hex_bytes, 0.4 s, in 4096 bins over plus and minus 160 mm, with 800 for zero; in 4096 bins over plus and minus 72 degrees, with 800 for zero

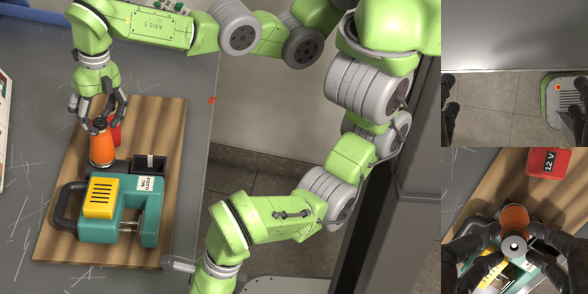R -200 833 1018, 0 100 1, 79 0 61, 26, tips 19 -21 146, 18 21 146, -18 21 147, -18 -21 147. L 19 921 611, -20 98 1, 11 1 99, 126, tips 18 74 147, 18 -74 147, -18 -74 147, -18 74 147. Base. Camera 1008, 4 66 75, 100 -6 0

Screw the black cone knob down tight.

8007F67FD80F807278F0580087080080078C7FE8007B18018008547FD800800800800800800000800800800800800800800800800800800800800800800
